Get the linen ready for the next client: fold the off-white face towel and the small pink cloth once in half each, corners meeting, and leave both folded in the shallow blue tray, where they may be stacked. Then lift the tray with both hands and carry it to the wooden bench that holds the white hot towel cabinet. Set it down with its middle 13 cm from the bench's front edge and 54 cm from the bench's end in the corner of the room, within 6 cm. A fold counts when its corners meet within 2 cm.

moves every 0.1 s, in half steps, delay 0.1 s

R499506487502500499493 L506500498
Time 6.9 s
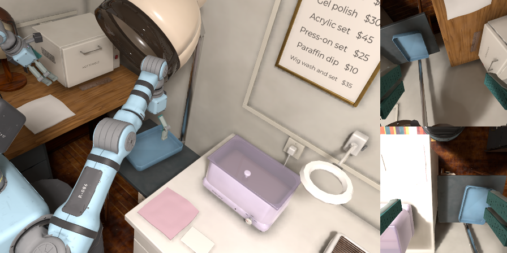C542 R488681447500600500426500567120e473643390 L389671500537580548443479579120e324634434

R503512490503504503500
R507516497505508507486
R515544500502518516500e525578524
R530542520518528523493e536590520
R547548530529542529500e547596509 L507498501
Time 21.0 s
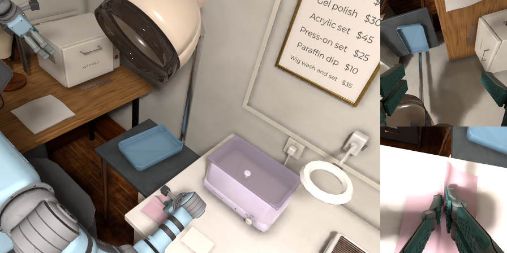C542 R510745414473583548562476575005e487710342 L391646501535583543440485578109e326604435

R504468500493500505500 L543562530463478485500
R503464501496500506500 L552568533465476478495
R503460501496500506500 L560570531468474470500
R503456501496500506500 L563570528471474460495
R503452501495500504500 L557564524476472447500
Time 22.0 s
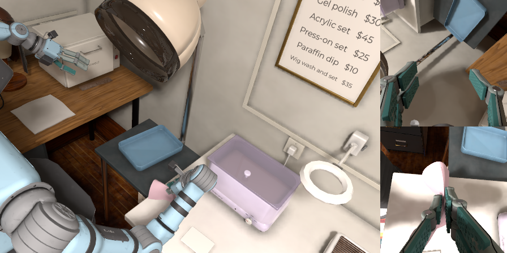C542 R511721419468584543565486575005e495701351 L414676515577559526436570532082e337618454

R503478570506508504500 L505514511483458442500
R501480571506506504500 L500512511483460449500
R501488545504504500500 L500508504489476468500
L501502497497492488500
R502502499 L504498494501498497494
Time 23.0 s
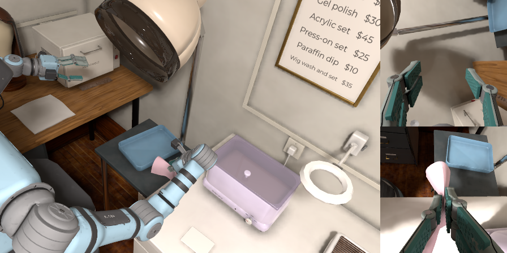C542 R511715437467581549569485570005e494693365 L414679518583525550471596499071e324647451

R498496520503502501500 L503508501493488488500
R498496520 L504504500492486486495
R496492528503502501500 L506504500489482479500
R492488538502502499500 L507508501484478472500
R489486541502502499500 L508516503480478472494
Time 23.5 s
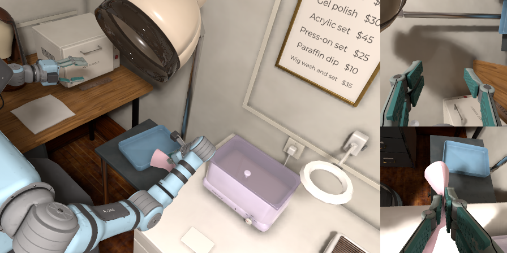C542 R509713444467580550570485569005e493689370 L414681519579517559488599487066e322656449

R484484550502502499500 L515522505472474468500
R479476559 L528524504462468461495
R470474564501500497500 L539532506455468460500
R465472566502500495500 L551538507451470460495
R459472564501498493500 L561544516446472464500
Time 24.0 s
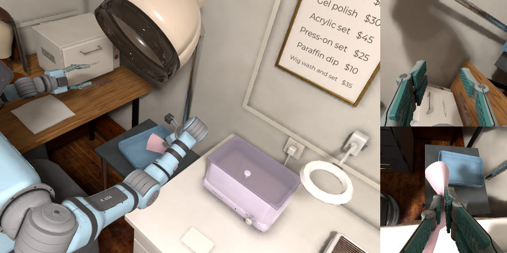C542 R503707460468580551570484569005e490680380 L418687520566516574526587458052e331686444

R453470560501496491500 L570550528441476468495
R454472551500496489500 L572554538442480474500
R455476542500496489500 L571558542442482481500
R464482528499496492500 L569560541443484489500
R476488514500498496500 L565560536443484493500
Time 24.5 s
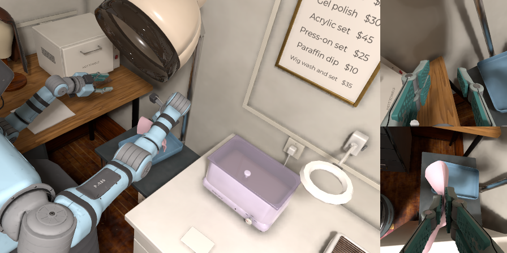C542 R491700475473583548566480572005e483665391 L437701530558540571555546430044e367703445

R488492503501498497500 L559558528443486498500
L554554517444488501500
R498500494 L546544503450488505500
L536532492459490506500
L523522486470494506500
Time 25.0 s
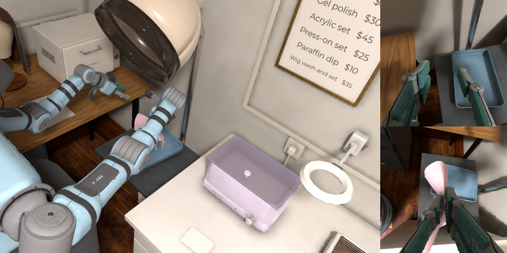C542 R489699477474584548565478573005e481660393 L453715535552570549562509422044e393690454

L511514489480496504500
R499502492 L503506492491498504500
hold
hold
hold
hold
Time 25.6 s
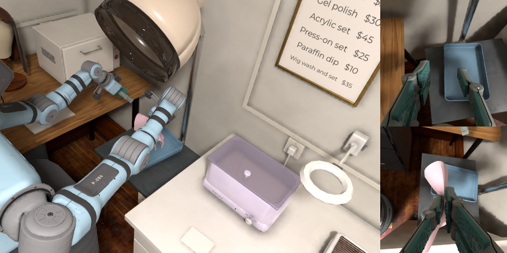C542 R489699477474584548565479573005e481660393 L455717533549577541564500423044e400683456

L500502496
R499500492 L500504494
hold
hold
R498500494
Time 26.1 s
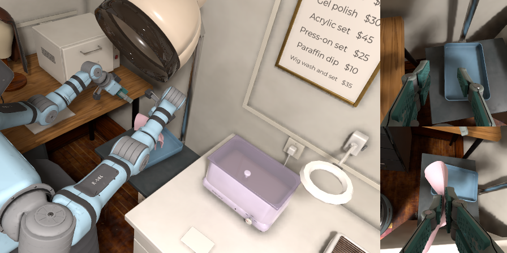C542 R489698477474584548565478573005e481661393 L455717533549577541564500423044e400683456

Re486482508 Le488488507
R499506492 L502506495
R499516492e486502508 L502516495e488506507
R500530494e488516507 L500528496e489524509
R500538494e489526509 L500538496e487534510
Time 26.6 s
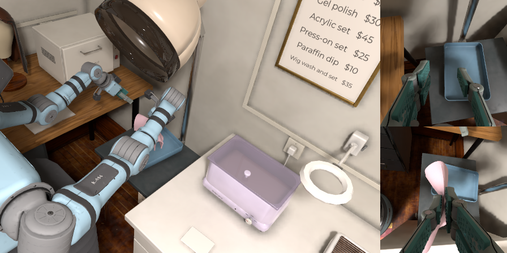C542 R488700476474584548565478573005e481661392 L455719533549577541564501423044e400683456

R500546496e488530507 L501544497e489534509
R500550494e488530507 L501550497e489536509
R500548494e488530507 L500548496e489536509
R500544494e488530507 L502542495e489536509
R500540494e488530507 L502538495e489536509
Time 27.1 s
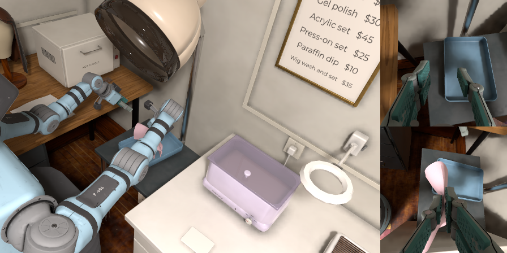C542 R489712477474584548565479573005e481672392 L455731533549577541564500423044e399695456

R499540492e488530507 L500542496e489536509
R499544492e488530507 L500544496e489534509
R500542494e488528507 L500540496e489532509
R500538494e488526507 L500538496e489532509
R500538494e488526507 L500538496e489532509
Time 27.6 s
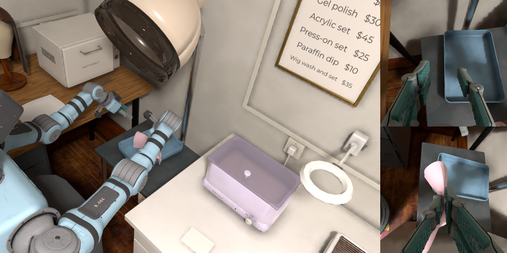C542 R489723477474584548565478573005e481683392 L455742533549577541564500423045e399705456

R500538494e488524507 L501536497e490532508
R500540494e488528507 L501538497e490534508
R500540494e488530507 L500540496e490536508
R500540494e488528507 L500540496e490536508
R500544494e488530507 L500544496e490536508
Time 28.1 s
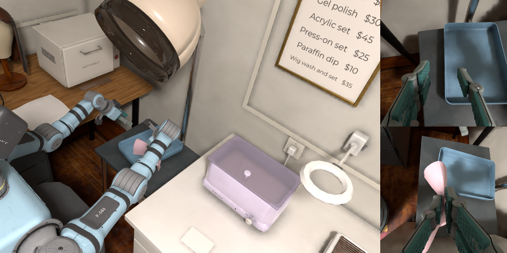C542 R489733477474584548565478573005e481694393 L455752533549577541564501423044e399716456

R500540494e488530507 L503540497e490534508
R500540494e488528507 L502538495e490534508
R500540494e488528507 L500540496e490534506
R500540494e488528507 L500540496e490534508
R498532494e490524506 L501532497e490532508
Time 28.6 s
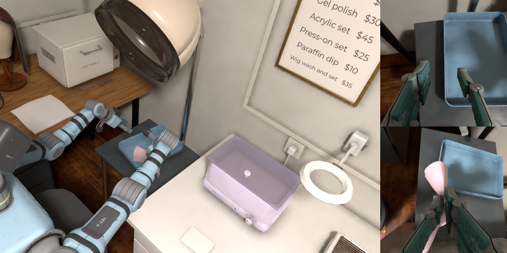C542 R489744476474584548565479573005e481705393 L455763533549577541564501423044e399727456

R498522494e490516508 L500520496e490526508
Re490504506 L500510496e490512508
hold
R500502494
hold
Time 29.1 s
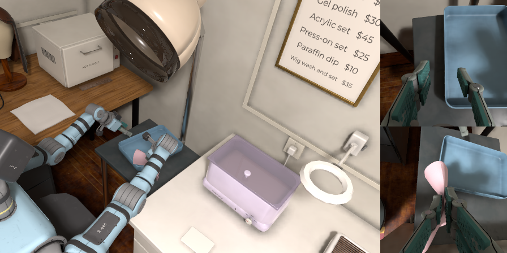C542 R488749477474584548565478573005e481710393 L455768533549577541564501423044e399733456

hold
hold
hold
hold
hold
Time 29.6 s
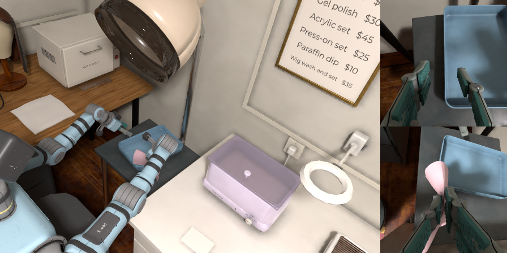C542 R488749477474584548565479573005e481710393 L455768533549577541564501423044e399733456

hold
hold
hold
hold
L500514496
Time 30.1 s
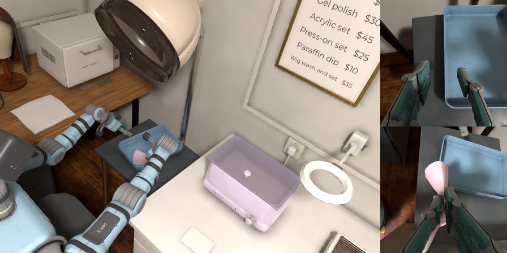C542 R488749477474584548565479573005e481710393 L455768533549577541564501423044e399733456

L502528495
L502540495
L501546493
L501550493
L501550491
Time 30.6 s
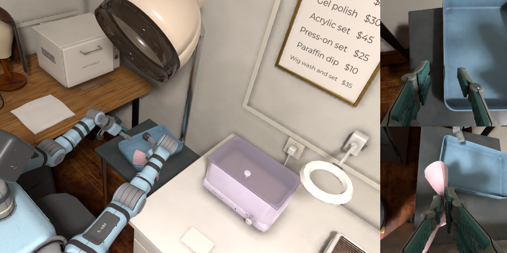C542 R489749477474584548565479573005e481710393 L456775533549577541564500423044e399734455

L499538492
L500526494
hold
hold
L500500494
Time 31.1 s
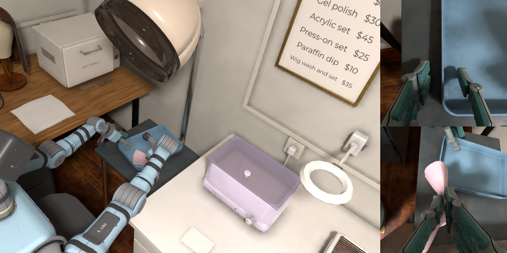C542 R488749477474584548565479573005e481710393 L456784532549577541564500423044e400735454

L500500494500500500460
L500500496500500500460
L500500496500500500460
L500500496500500500469
hold
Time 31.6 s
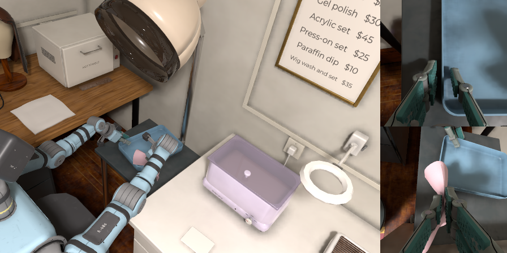C542 R488749477474584548565479573005e481710393 L456784532549577541564500423012e400735454

hold
hold
hold
R500506494 L498506484
R499510492498498501500 L493510473
R499508492 L488512455500502500500
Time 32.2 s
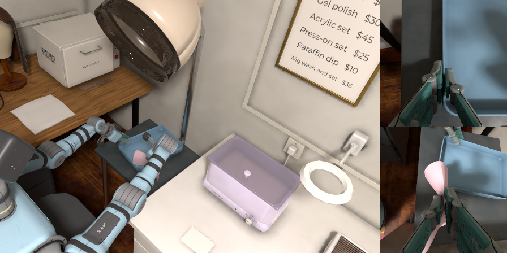C542 R489749477474584548565479573005e481710393 L456784531549577541564500423002e399737454

R500506494 L484514440
L483514431498504501500
L482514430497506499500
L482514430
L483514431
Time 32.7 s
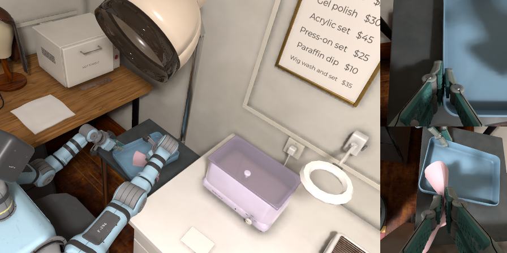C542 R488750476473584547564480574005e481709393 L450784517549576542564501423002e389752443

L482514430498504501500
L481514428498506501500
R497506499500504500500 L481514428
R494512502502506499500 L484514429496504500500
R492524506502508499500 L484514429496504502500
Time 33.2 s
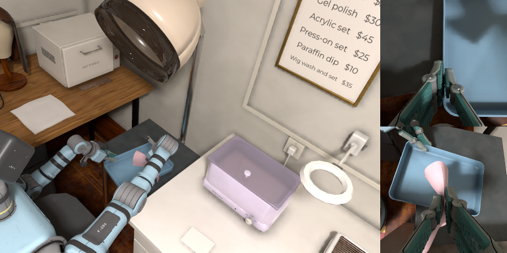C542 R488750476473584547565480573005e481709393 L444784499551576541562501421002e379762432

R490532508500512500500 L483512431
R490534508500514500500 L485512437495504504500
R490538508502512499500 L487512443
R493540505502508499500 L495512461495504504500
R497540499 L503510481
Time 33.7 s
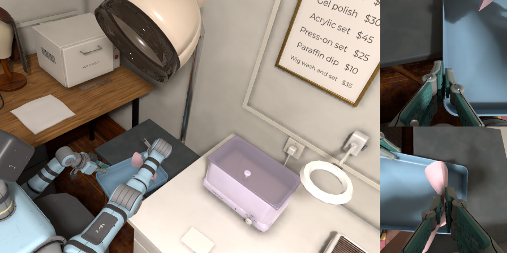C542 R486758480478584550571479567005e478713393 L439784482552575540560501420002e372767420

R498540496 L511510495
R501538493502502499500 L521510504
R503534490 L528512510
R501530493501502497500 L532512515
R501528493501500497500 L535512516
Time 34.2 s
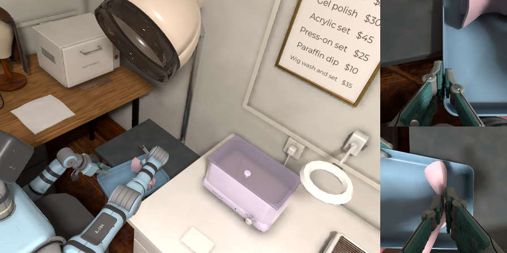C542 R485768480479584551573478565005e478714393 L442784481553576539559500419002e376767419

R500526494504500498500 L537512517
R501526493 L538512519
R501526493502500499500 L538512519
R501524493502500499500 L538514519
R500522494502500499500 L538514519
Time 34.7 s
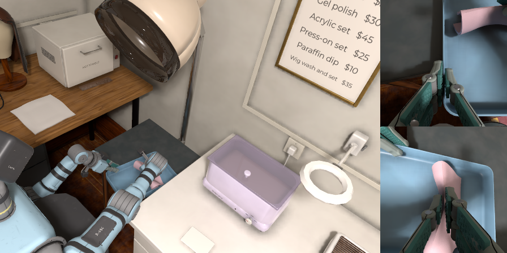C542 R485774480481583553572476565005e477718392 L451784486552576538559500419002e386765422

R500522496502500499500 L541514520
R502522495502500499500e487506501 L541514520
R501518493502500499500e487514501 L541514520
R501518493502500499500 L539514521
R500514496502500499500 L541514520
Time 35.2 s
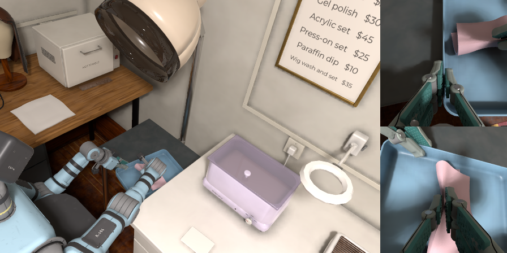C542 R486779479481582554572474564005e477721391 L461784492552577538559500419002e396761426

R500516494502500499500 L541514520
R501512493 L541514520
R502512495 L541514520
R502510495 L532514515
R500508496501500502517 L519514509
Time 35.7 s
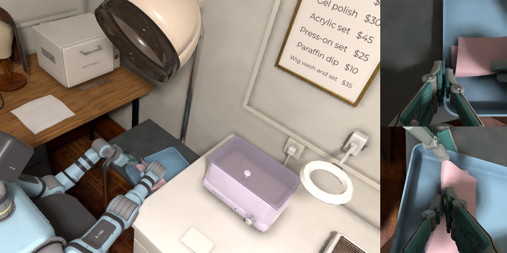C542 R486782479482581555572472564005e477722391 L471784497552577538559500419002e404755430

R500506494 L510514504
R500504494
R500502494500500500500
R500502496
hold
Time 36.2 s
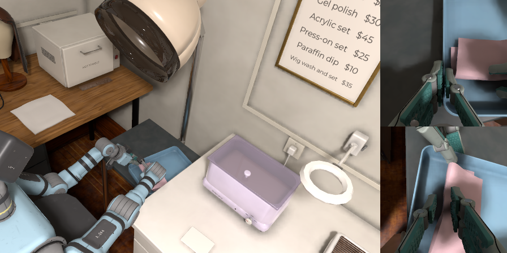C542 R486782479482581556572472564022e476724391 L473784498552576538559500419002e406754431

hold
hold
hold
hold
R500500494 L504514498
R497492493499498503500 L503512497
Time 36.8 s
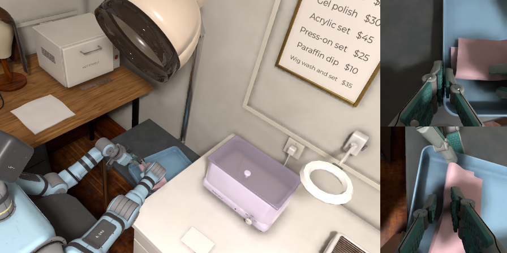C542 R486782479482581556571472564022e477723391 L473784498552576538559500419002e406753431

R498476494
R500460496
R501452493
R505448487499500503497 L500512496
R514450471494496507500 L494512496500498500500
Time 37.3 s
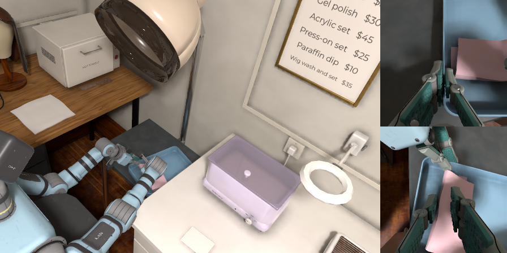C542 R486773478481581555571473565022e475727390 L473784498552576539559500420002e406754431

R523452451490494513488 L486512497500496500500
R532452435486492519500 L469512498500492500500
R536454425485490521495 L454510499500490500500
R536458425483488522500 L442510500499488503500
R535462432484490519495 L435510501499486503500
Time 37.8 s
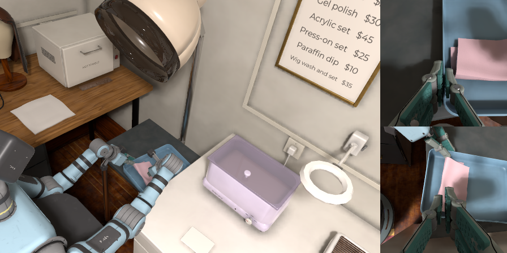C542 R493759463468582547570488571003e482728386 L465784498550576542564500424002e402757430

R527470446487492516500 L431510500499486503500
R517482463492494512500 L431510500501486502500
R509494481494496507500 L431510500499484503500
L431510500499484503500
L436510498499486503500
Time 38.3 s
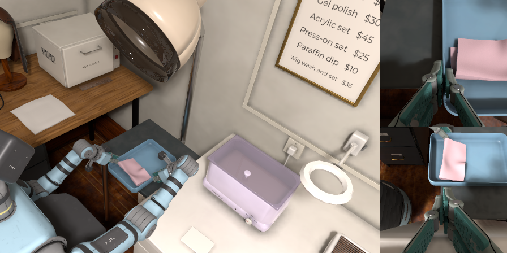C542 R498753453457582538567500575000e491724383 L446784498543576548575499433002e388762428

L447510498499488503500
L462510498499492503500
L476510499499494503500
hold
L496510500
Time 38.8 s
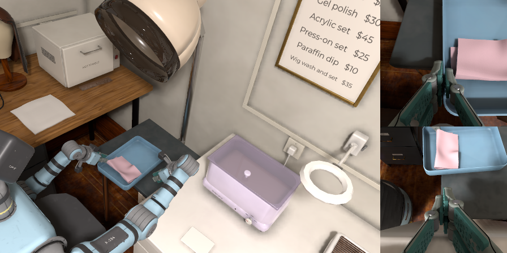C542 R498753453457582538567501575000e491724383 L436784498540576552580499440002e377764427

hold
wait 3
R500504500
R501504502
R501504502
hold
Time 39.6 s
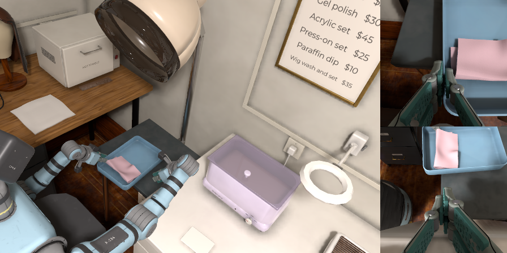C542 R498753453457582538566501575000e491724383 L435784498539576552580500440002e376764427

hold
L501510497498500501524
L503508497500500500500
L503494497
L505470496500500500510
L507452495497500503500
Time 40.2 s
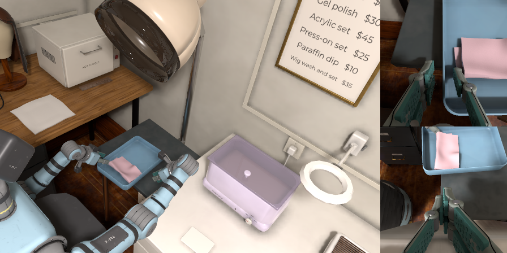C542 R498753454457582538566501575000e491724383 L435783498540576552580499440030e376764427

L512452497492500508490
L524466496486500512500
L534486494477500518489
L539496490472500520500
L540500488473500520490
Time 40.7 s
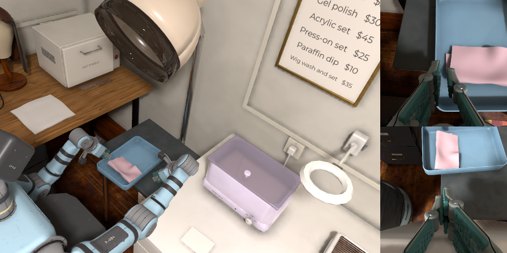C542 R498753454457582538567500575000e491724383 L441775497531586541580500440006e388759434

L535506490479500517500
L525512492484500513500
L513522495490500508500
L505530496
L496526495
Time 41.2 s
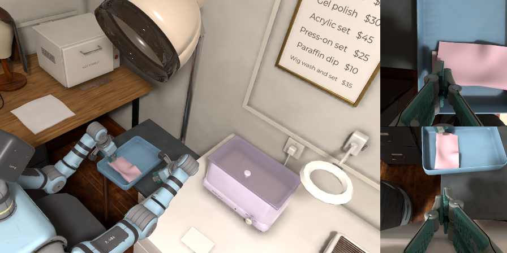C542 R498753454457582538567501575000e491724383 L447778495520594527580500440000e403751438

L491518495
L488512492
L486512493
L486512493
L486510493
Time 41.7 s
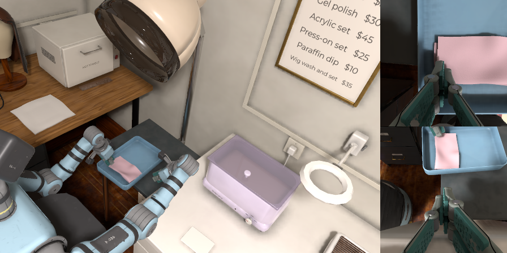C542 R498753454457582538567501575000e491723383 L444782494520594527580500440000e399754436

L491502493
L496492495500500500510
L503476497502500499507
L513464499506500498519
L530466500510500494500
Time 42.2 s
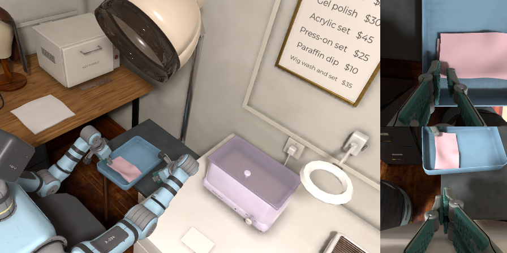C542 R498753454457582538567501575000e491723383 L442779493521593529580500440007e397755436

L546476501517500489526
L546484501516500487500
L537488500513500488500
L521494498508500494500
hold
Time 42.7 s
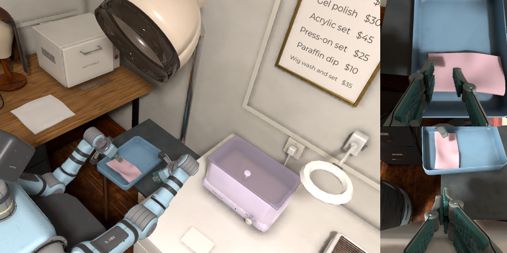C542 R498753454457582538567501575000e491723383 L451773494529587539580500440030e403755432

L504502498
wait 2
L501502497
hold
L507504491498502501494
L519508477495506504500
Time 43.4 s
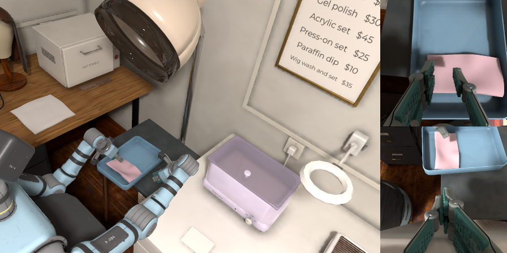C542 R498753454457582538567501575000e491723383 L452773494529587540580500440030e403755431

L530510464492510508483
L541506453491514510500
L546502444487518512484
L544502445487518510500
L539510454490514508500
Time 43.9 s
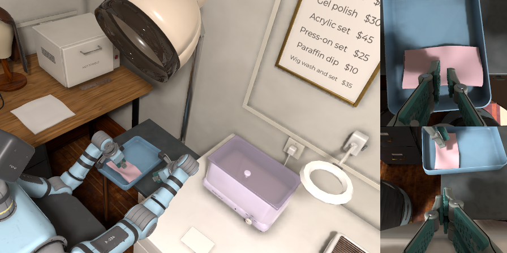C542 R498753454457582538567501575000e491723383 L460774484527592530574501432005e412752426

L529520464493508505500
L515526479
L502526488
L494522492
L490516491
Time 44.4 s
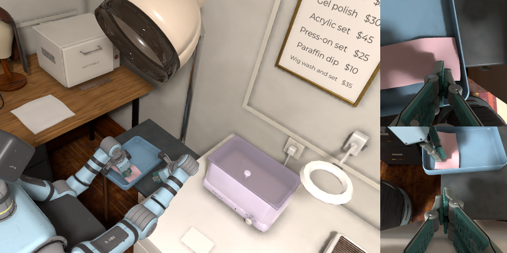C542 R498753454457582538567501575000e491723383 L466779476524594524569500428000e416752422

L487514490
L488514492
L490512491
L491508493
L493494494
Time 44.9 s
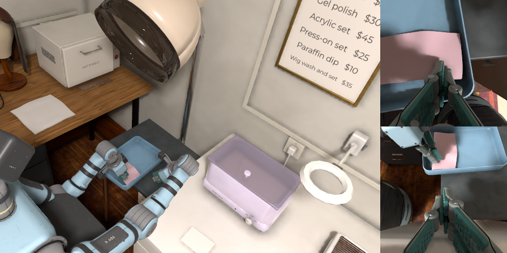C542 R498753454457582538567501575000e491723383 L462782474525594524569500428000e413755419

L497476499
L497468510502500499500
L493470525505496496500
L491474541508494492500
L486478549511494489500
